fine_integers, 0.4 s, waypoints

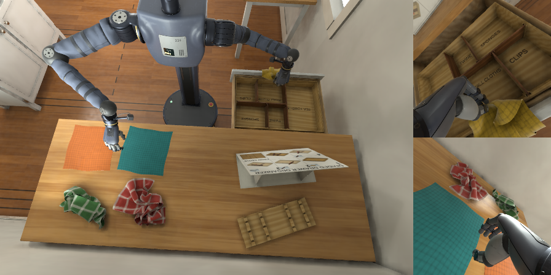R 540 -267 217, 3 0 -100, 100 -6 3, 39, tips 15 20 125, 21 73 125, 4 74 125, -13 74 122, -28 76 109. L 9 611 122, -42 -1 -91, -91 -2 42, 0, tips 14 -37 125, 22 -50 125, 3 -51 127, -12 -47 122, -28 -49 109. Base. Camera 788 196 1202, -30 -1 -95, -7 100 1
53972,-26670,21742,22777,21362,339,3853,1541,1986,12452,2119,7294,12540,388,7384,12516,-1253,7363,12152,-2776,7562,10932,904,61052,12238,19993,-19552,-4286,0,1377,-3654,12517,2162,-4975,12549,348,-5128,12665,-1239,-4682,12194,-2797,-4852,10874,0,0,0

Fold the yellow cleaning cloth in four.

53918,-26651,21712,22607,21498,414,3799,1523,2074,12438,2114,7293,12556,392,7345,12537,-1269,7407,12138,-2703,7574,10891,1110,61027,12289,20014,-19568,-4296,0,1657,-5518,11860,2001,-3972,12165,432,-4496,12329,-1239,-4747,12172,-2751,-4932,10916,2,1,12
